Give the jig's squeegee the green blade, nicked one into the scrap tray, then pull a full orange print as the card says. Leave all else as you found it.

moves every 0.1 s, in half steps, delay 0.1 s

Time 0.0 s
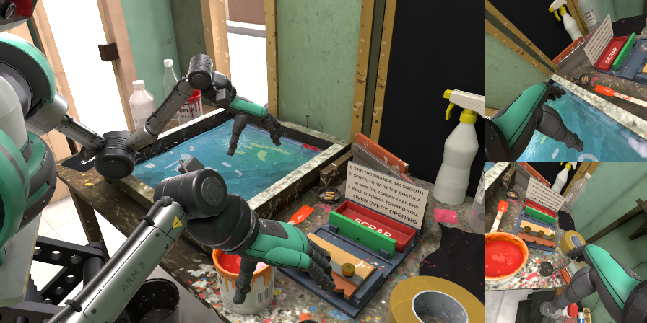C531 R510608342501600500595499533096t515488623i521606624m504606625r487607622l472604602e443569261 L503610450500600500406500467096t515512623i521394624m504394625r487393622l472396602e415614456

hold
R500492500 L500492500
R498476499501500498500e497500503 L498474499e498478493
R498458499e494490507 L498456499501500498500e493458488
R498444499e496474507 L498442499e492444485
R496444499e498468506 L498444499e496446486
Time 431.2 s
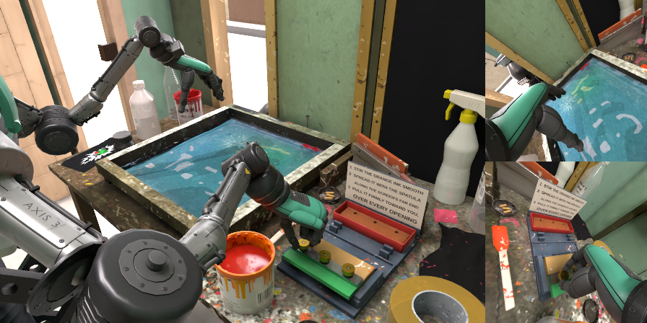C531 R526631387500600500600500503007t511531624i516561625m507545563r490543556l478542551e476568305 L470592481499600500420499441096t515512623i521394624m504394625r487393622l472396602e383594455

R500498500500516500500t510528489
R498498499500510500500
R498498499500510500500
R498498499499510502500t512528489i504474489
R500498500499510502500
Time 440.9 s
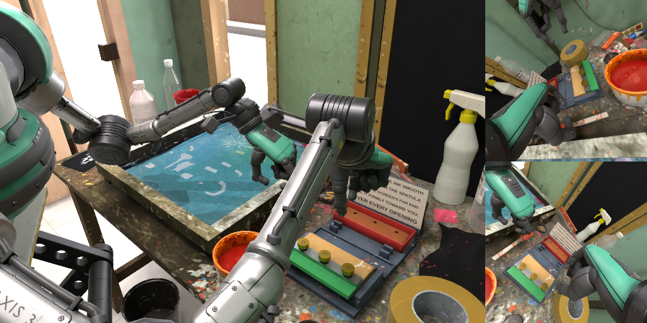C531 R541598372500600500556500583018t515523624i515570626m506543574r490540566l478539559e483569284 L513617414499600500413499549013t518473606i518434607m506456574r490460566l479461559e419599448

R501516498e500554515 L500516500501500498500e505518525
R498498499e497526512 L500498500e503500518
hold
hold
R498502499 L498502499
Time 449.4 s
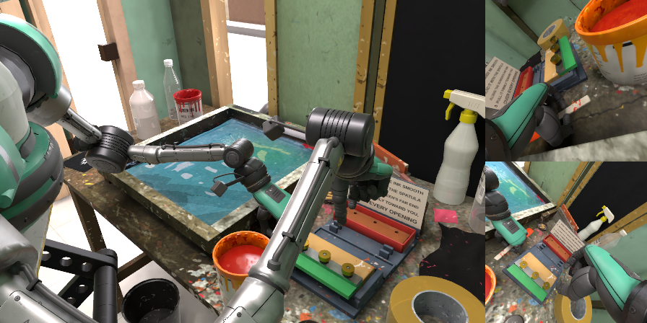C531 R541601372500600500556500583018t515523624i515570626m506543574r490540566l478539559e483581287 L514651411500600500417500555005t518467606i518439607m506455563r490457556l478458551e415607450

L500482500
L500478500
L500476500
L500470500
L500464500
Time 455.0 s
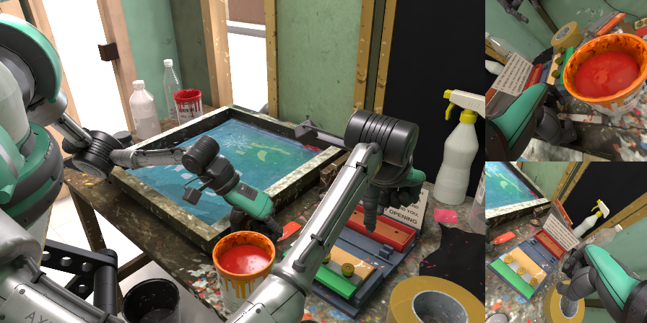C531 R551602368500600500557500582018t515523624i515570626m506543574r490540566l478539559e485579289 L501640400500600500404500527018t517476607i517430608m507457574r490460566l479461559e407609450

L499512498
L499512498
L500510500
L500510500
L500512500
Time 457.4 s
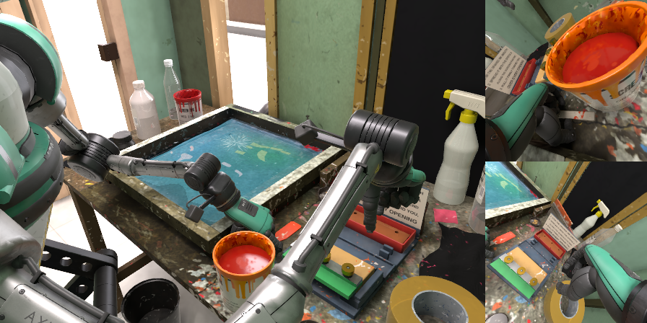C531 R551602368500600500557500582018t515523624i515570626m506543574r490540566l478539559e485579289 L501650399500600500404500527018t516477607i517430608m507457574r490460566l479461559e404611449

L500496500
Li500499500
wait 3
L500502500
L500504500
L500506500
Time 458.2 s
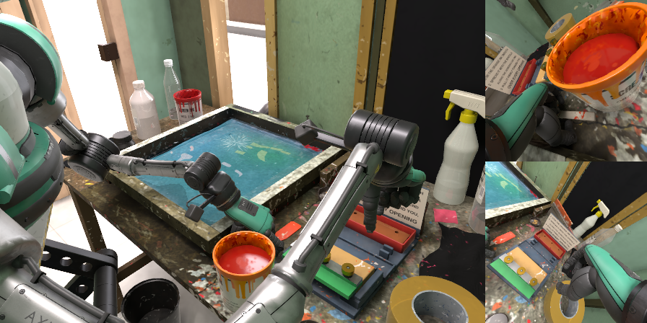C531 R551601368500600500557500582018t515523624i515570626m506543574r490540566l478539559e485579289 L501650399500600500404500527022t517479607i517427607m507457574r490460566l479461559e405611449

L500506500
L500506500
L500504500
L498504499
L498504499
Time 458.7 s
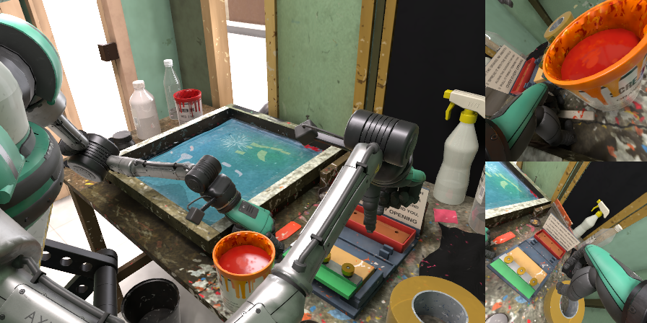C531 R551602368500600500557500582018t515523624i515570626m506543574r490540566l478539559e485579289 L501651399500600500404500527022t517479607i517427607m507457574r490460566l479461559e404611448

L498506499
L500500500
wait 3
Lt500500499
hold
Lt500499500
L500498500499502502500t501495500i501505500
L500496500
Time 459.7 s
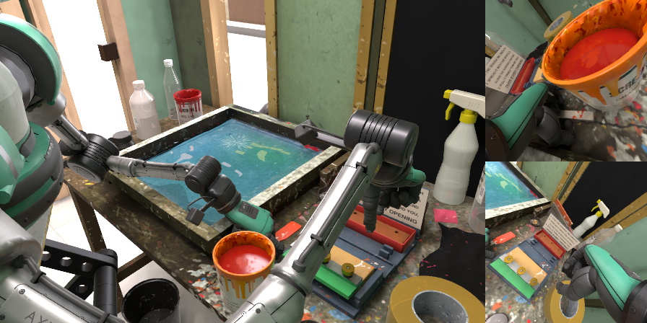C531 R551602368500600500557500582018t515523624i515570626m506543574r490540566l478539559e485579289 L501652399500600500404500527022t516479606i517427607m507457574r490460566l479461559e404611448

L500496500500504500500
L501498498500506500500i500504500
L501498496500516500500t500499500
L503498497500526500500t500498500
L502498499500534500500t500501500
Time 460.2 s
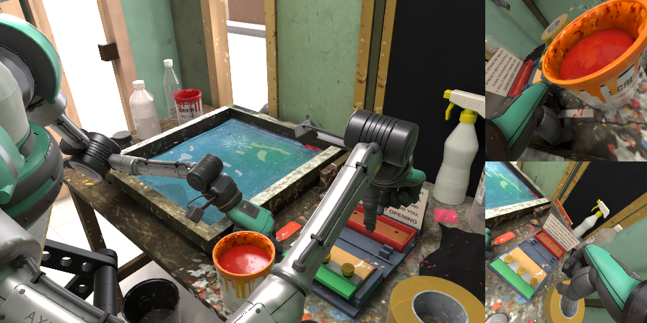C531 R551601368500600500557500582018t515523624i515570626m506543574r490540566l478539559e485579289 L501651399500600500406500533014t517474606i517434607m507457574r490460566l479461559e406610450

L502496499500536500500t500498499i500503499m500500499r500499499l500500499
L501496498500536500500t500498500i500500501m500500501r500499500l500500501
L499498498500534500500t500498500i500501500m499500500l500499500
L499498498500532500500t500500501i500499501m500500501r500500501l500500501
L500498500500528500500t500500501
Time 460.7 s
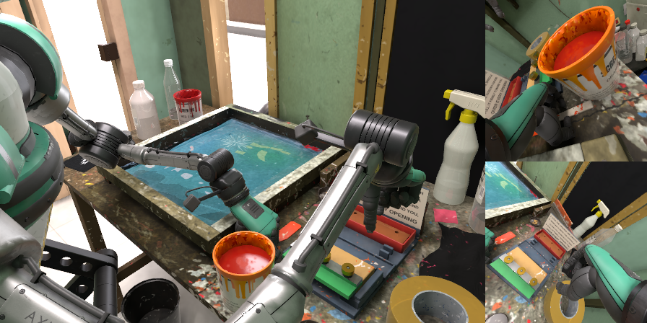C531 R551602368500600500557500582018t515523624i515570626m506543574r490540566l478539559e485579289 L502651398500600500420499560010t517472606i518436608m506457574r490459565l479461560e410606455

L500498500498518499500
hold
hold
hold
hold
L500502500
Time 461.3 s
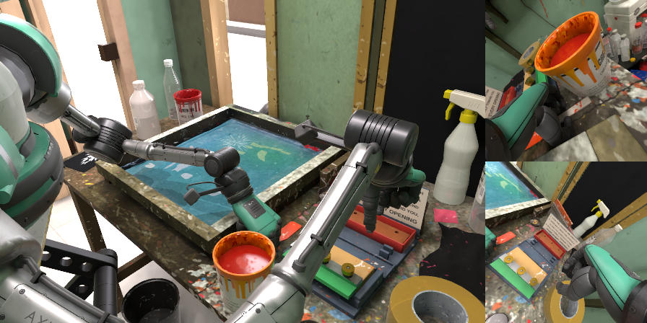C531 R551601368500600500557500582018t515523624i515570626m506543574r490540566l478539559e485579289 L502650398500600500429500571011t517471607i518435608m507457574r490460566l478461560e412604457

L500504500
hold
L498502499
L498502499
L500504500
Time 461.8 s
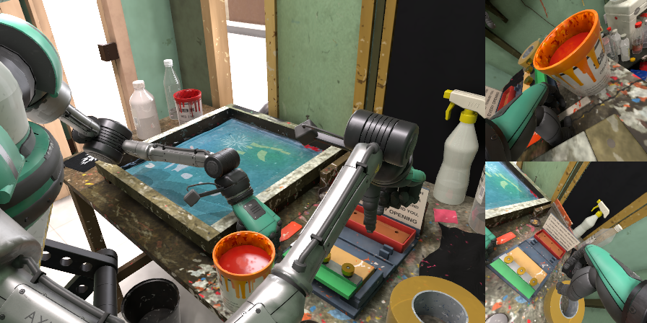C531 R551602368500600500557500582018t515523624i515570626m506543574r490540566l478539559e485579289 L502651398500600500429500571011t517472607i518435608m507457574r490460566l478461560e412604456

hold
L500502500
hold
hold
L500500500t500499499
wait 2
Li499499500
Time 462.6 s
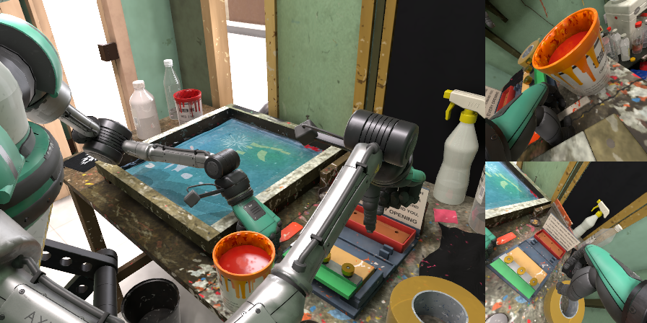C531 R551602368500600500557500582018t515523624i515570626m506543574r490540566l478539559e485579289 L502651398500600500429500571010t517471606i518435608m507457574r490460566l478461560e412604456

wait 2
Lt500495500i500504500
hold
Li500505500
Lt500499500i500505500
Lt500501499i500501499l501500499
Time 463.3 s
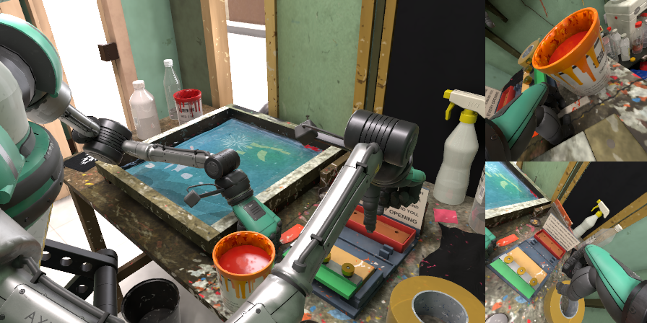C531 R551601368500600500557500582018t515523624i515570626m506543574r490540566l478539559e485579289 L502651398500600500429500571004t517467606i518438608m507457574r490460566l478461560e412604456

Lt501499498i501503498m500500497r500500497l501500497
Lt501497498
L500502500t501496499i501504499m500500497r500500497l501500497
Lm500500497r500500497l501500497
L498504499t500496499m500500497
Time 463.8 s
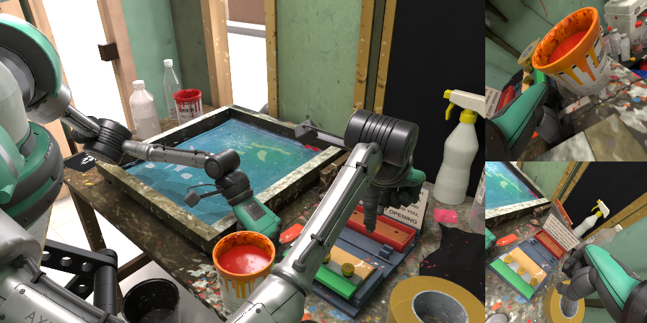C531 R551601368500600500557500582018t515523624i515570626m506543574r490540566l478539559e485579289 L502652398500600500429500571004t518467605i519440607m507457571r491460563l479461556e412604456

Lm500500497r500500497l500500498
Lm500500497r499500497l500500498
L498502499501500502500
Lm500500497r500499497l500499498
hold
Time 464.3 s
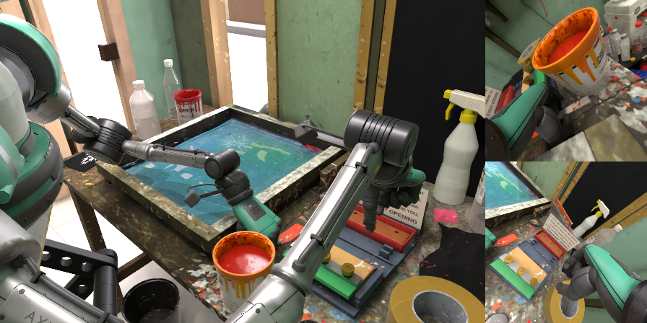C531 R551602368500600500557500582018t515523624i515570626m506543574r490540566l478539559e485579289 L502651398500600500429500570004t518467606i519440607m507457566r490460559l479461553e412604456

hold
Lm500499498r499499499l500499499
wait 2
L499498502i500504498m500499499r500498499l500499499
L503494505
L506492508
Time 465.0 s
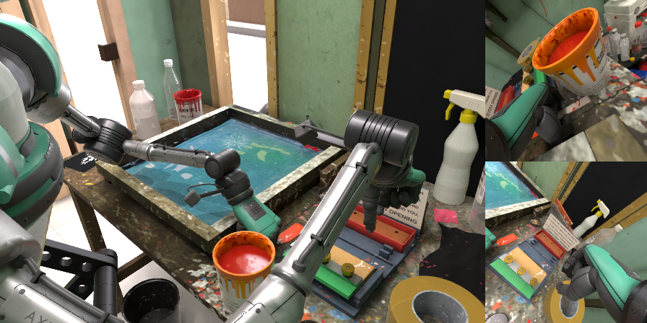C531 R551602368500600500557500582018t515523624i515570626m506543574r490540566l478539559e485579289 L502651399499600500429500571005t518467606i518440608m507455563r490457556l478459551e412604456

L511492512
L516494517
L519494520
L520494518
L518496518
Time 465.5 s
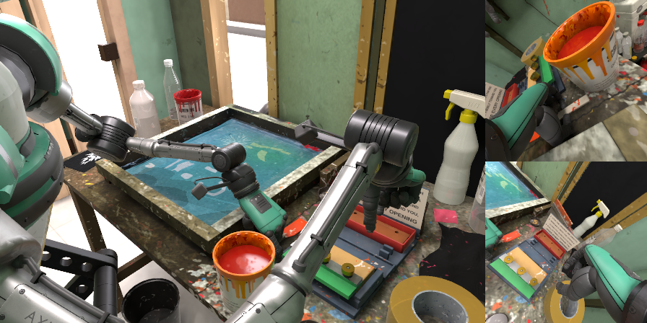C531 R551601368500600500557500582018t515523624i515570626m506543574r490540566l478539559e485579289 L505650403499600500429499571005t518467606i518440608m507455562r490457556l478458550e414603457

L511498512
L507500506
hold
hold
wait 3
Lt500494498i501507497m500500501l500500501
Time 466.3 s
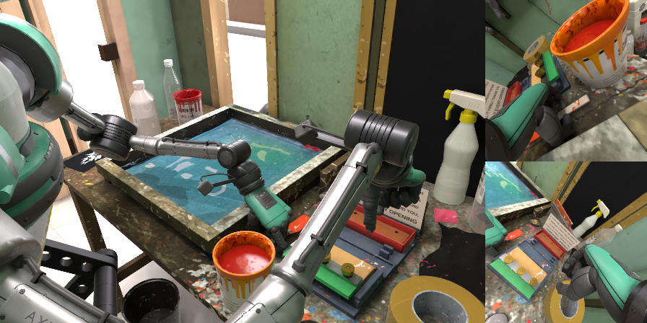C531 R551602368500600500557500582018t515523624i515570626m506543574r490540566l478539559e485579289 L508650405499600500429499570005t518467606i518440608m507455562r490457556l478458550e416602457

L499498502t501493497i502508496
Lt501492497i502509496
hold
Lm500500499
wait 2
Lt501489495i502511494
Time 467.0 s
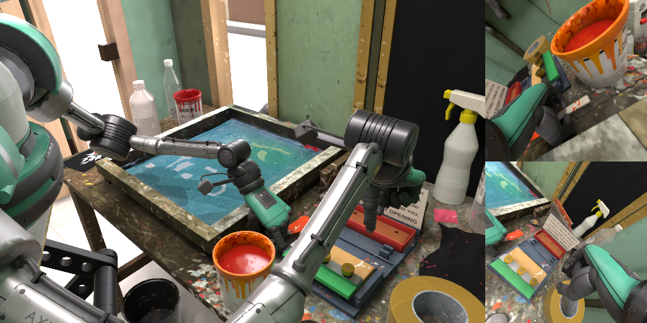C531 R551602368500600500557500582018t515523624i515570626m506543574r490540566l478539559e485579289 L508649405499600500429499570004t518467606i519440608m507455562r490457556l478458551e416602457

hold
Lt501488494i501512493
hold
hold
hold
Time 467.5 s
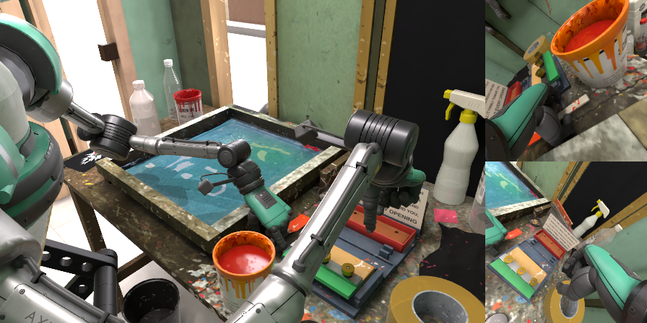C531 R551602368500600500557500582018t515523624i515570626m506543574r490540566l478539559e485579289 L508649405499600500429499570004t518467606i518440608m507455562r490457556l478458551e416602457

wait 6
Lt500490495i502511494l501500500
Lt500491496i502510495
Lt500492496i502509495
hold
Lt500493497i501508496
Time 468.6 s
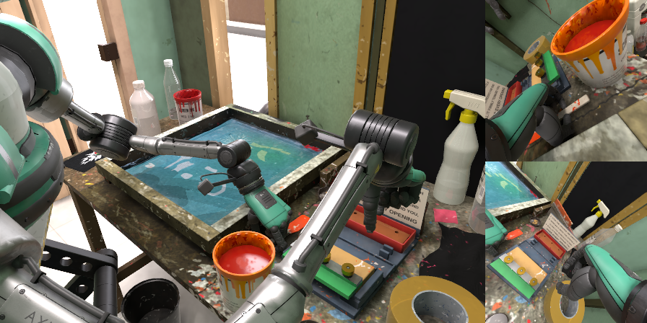C531 R551602368500600500557500582018t515523624i515570626m506543574r490540566l478539559e485579289 L508649405499600500429499570004t518467606i518440608m507455562r490457556l478458551e416602457

hold
hold
Lt501489495i502511494m500500501
Lt502486493i503514492
hold
Li503514491
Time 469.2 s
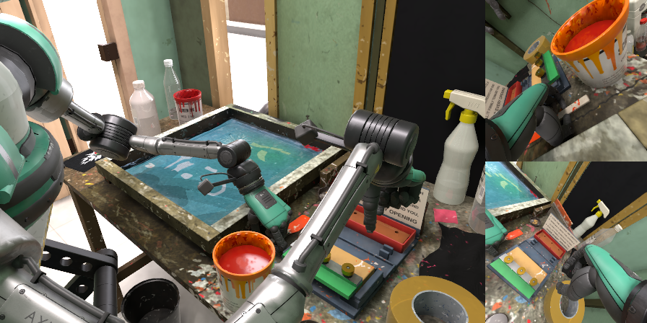C531 R551602368500600500557500582018t515523624i515570626m506543574r490540566l478539559e485579289 L508649405499600500429499570004t518467606i518440608m507455563r490457556l478458551e416602457

hold
hold
hold
Lt501483491i503515490m500500499
Li503516490
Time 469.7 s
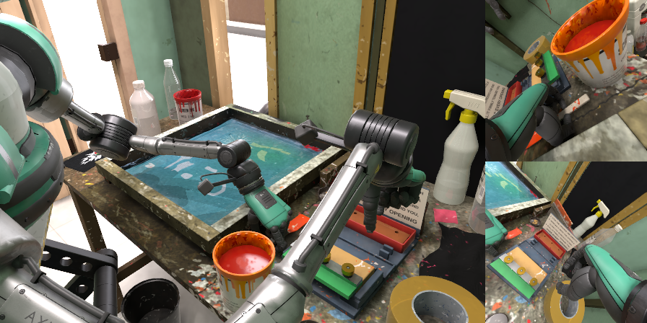C531 R551602368500600500557500582018t515523624i515570626m506543574r490540566l478539559e485579289 L508649405499600500429499570004t518467607i518440608m507455563r490457556l478458551e416602457

hold
hold
hold
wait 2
L500496500t502485492i501515490
L500492500
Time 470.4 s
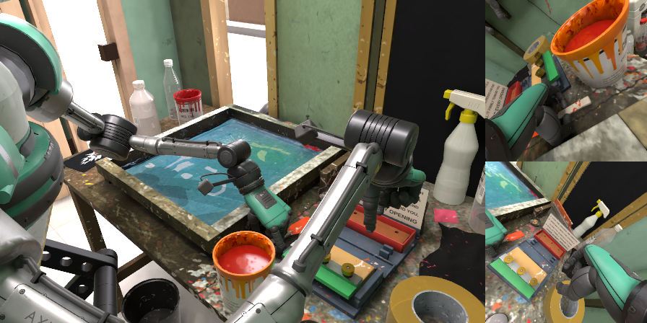C531 R551602368500600500557500582018t515523624i515570626m506543574r490540566l478539559e485579289 L508649405499600500429499570004t518466607i520440608m507455562r490457556l478458551e416602457

L500480500t502487493i501514491
L500466500i500513492
L500450500
L500436500t501487493
L501422498
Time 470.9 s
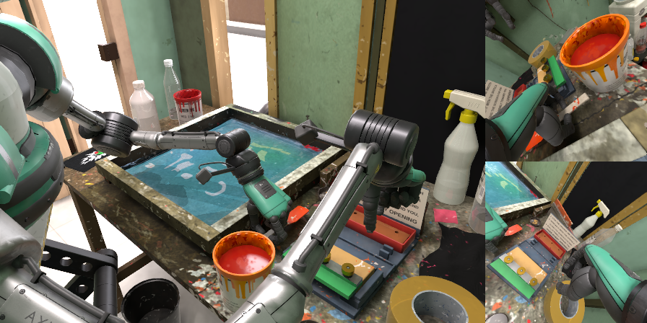C531 R551602368500600500557500582018t515523624i515570626m506543574r490540566l478539559e485579289 L508641405499600500429500570004t519467607i518440608m507455562r490457556l478458551e417601459

L499414496499498502500
L499408489495492503500
L497406482491486502500t500488494i502512493
L496404472486478504500
L494404463482472505500
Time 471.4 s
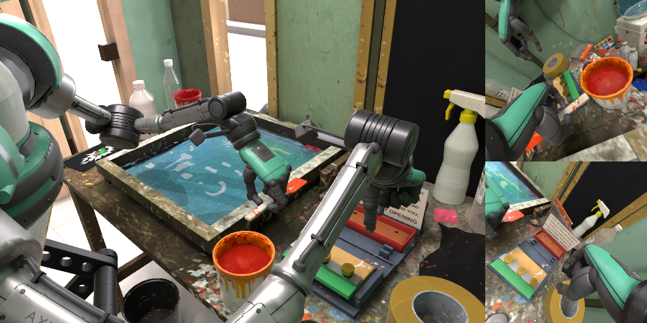C531 R551602368500600500557500582018t515523624i515570626m506543574r490540566l478539559e485579289 L507618402499600495424502565004t519467607i518440608m507455562r490457556l478458551e421597460

L493406454477466506500
L492406450471460506500
L493410448465458506500
L491418445460456507500
L490430443456456508500
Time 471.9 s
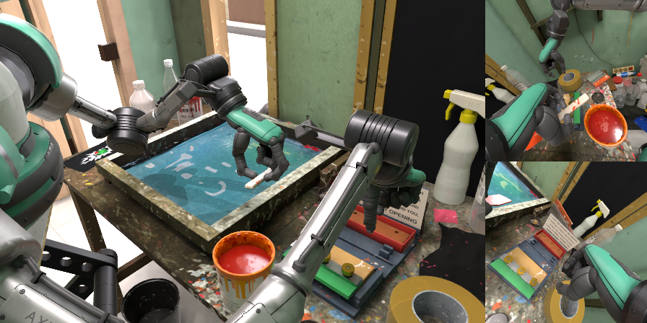C531 R551602368500600500557500582018t515523624i515570626m506543574r490540566l478539559e485579289 L506594388499595470407510534004t518467607i518440608m507455562r490457556l478458551e427597455

L488442440452454509500
L486462442449456510500
L487478444445456509500e466540454
L487494446443460508500e450540464
L486506448444462506500e442538470
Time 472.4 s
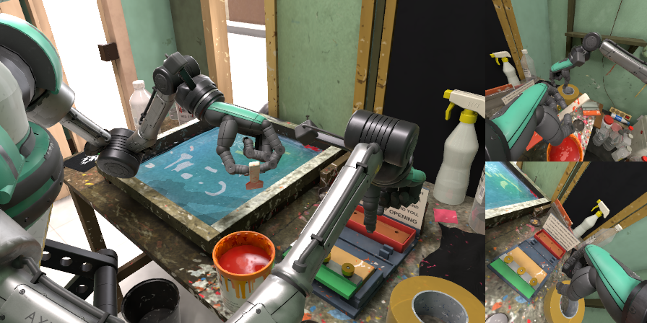C531 R551601368500600500557500582018t515523624i515570626m506543574r490540566l478539559e485579289 L503582372513573433401508490004t518467607i518440608m507455562r490457556l478458551e425606442

L486512454448468506500e439534474
L489516461455474505500e445526482
L492514471465482504500e461514492
L495510482478488504500e475510495
L496504493489494501500
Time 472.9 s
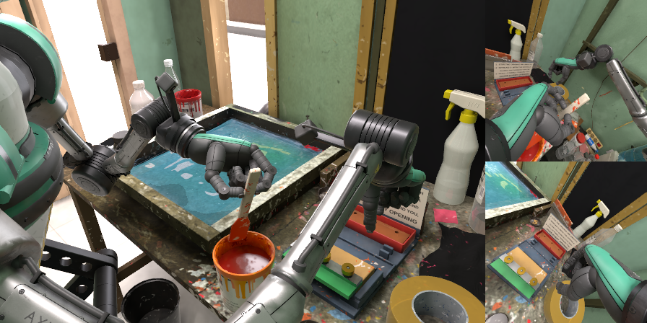C531 R551601368500600500557500582018t515523624i515570626m506543574r490540566l478539559e485579289 L501584361529543414406495466004t518467607i518440608m507455562r490457556l478458551e411613437

L499502498
hold
hold
hold
L497516512496506493500
L494532521492510483500
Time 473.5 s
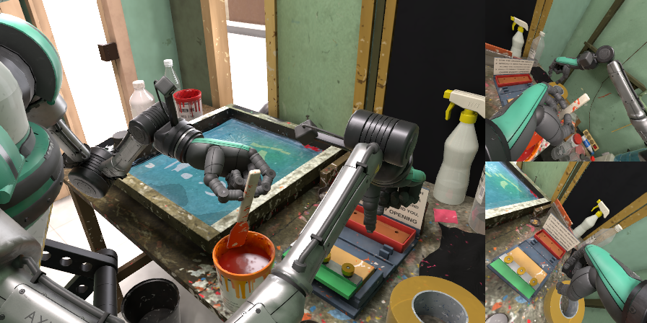C531 R551602368500600500557500582018t515523624i515570626m506543574r490540566l478539559e485579289 L501584360530541414407493465004t518467607i518440608m507455562r490457556l478458551e409614436

L491546529493512481500
L492550527492510483500
L498552522
L499552516497502497500
L500548513
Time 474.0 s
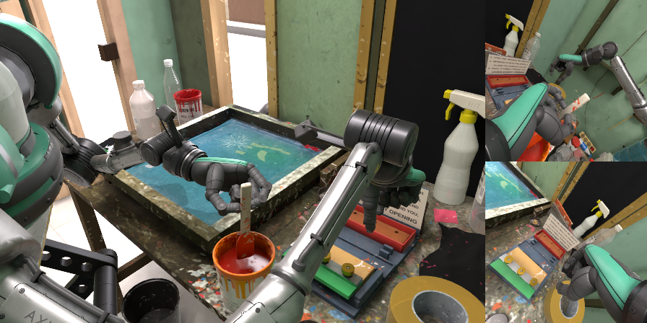C531 R551601368500600500557500582018t515523624i515570626m506543574r490540566l478539559e485579289 L500595366528532409404504472004t518467607i518440608m507455562r490457556l478458551e397612447

L499542512498500499500
L493532517
L486526519t500487493
L478514504
L474506484
